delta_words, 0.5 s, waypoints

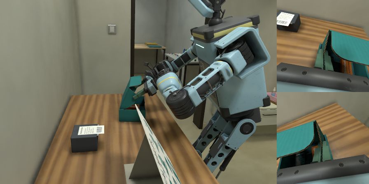R -4 403 1284, -81 59 4, 7 3 100, 2. L -7 402 1082, -82 58 -2, -3 -2 100, 2. Base. Camera 1333, 1 33 95, 100 -2 0

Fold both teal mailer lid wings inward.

R right 19 down 28 near 2 tipaway 1 tipleft 17 close 2 L right 18 down 33 near 1 cw 1 tipleft 16 close 2 B500500500
